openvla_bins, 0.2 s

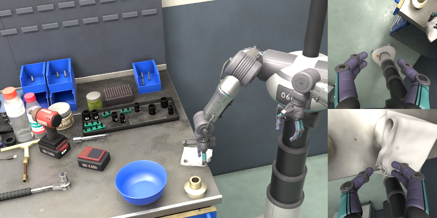R 136 175 1365, 5 75 66, -10 -66 75, 27, tips 0 -20 96, 8 19 97, -8 18 97. L 362 69 1150, -17 86 48, -59 -48 65, 45, tips 0 29 96, 8 -27 97, -8 -28 97. Camera 985, -7 -81 -58

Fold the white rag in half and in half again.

126 129 127 133 160 150 82 128 128 128 128 128 128 128 128 128 128 128 128 128 128 128 139 128 128 128 128 128 128 128 128 128
